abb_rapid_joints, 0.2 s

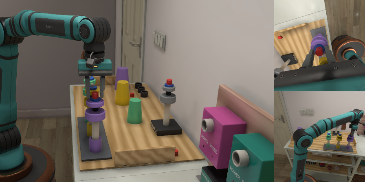R joints 20 9 78 0 93 -140, 709 -235 1062, 0 0 -100, -86 -51 0, 36. Base. Camera 1163 -1150 1436, -29 90 -33, 95 32 4
MoveAbsJ [20.0,9.3,78.1,0.1,92.5,-140.4], vmax, fine, tool0;
g_MoveTo 35.8;
Set_base [0.0,0.0,0.0];

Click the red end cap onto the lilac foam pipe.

MoveAbsJ [20.0,9.6,75.4,0.1,94.9,-140.4], vmax, fine, tool0;
Set_base [-0.1,0.2,0.0];
